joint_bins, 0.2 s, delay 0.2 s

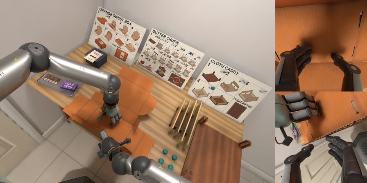R joints 71 39 -111 126 -16 -36 -99, 406 46 79, 33 63 -71, -33 -62 -71, 40, tips 0 -30 145, 23 21 145, 0 28 147, -23 28 147. L joints 84 20 -108 83 -68 -3 55, 544 103 21, 0 -1 -100, 13 99 -1, 54, tips 0 36 145, 23 -36 147, 0 -35 147, -23 -36 147. Torso joints 766. Base. Camera 210 -106 828, 59 17 -79, 50 -85 19

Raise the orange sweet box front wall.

124 128 126 129 134 125 122 81 128 128 128 128 128 128 128 128 128 128 128 128 128 128 128 128 128 128 128 128 128 128 128 128 128 128 128 127 128 128 128 128 128 128 128 128
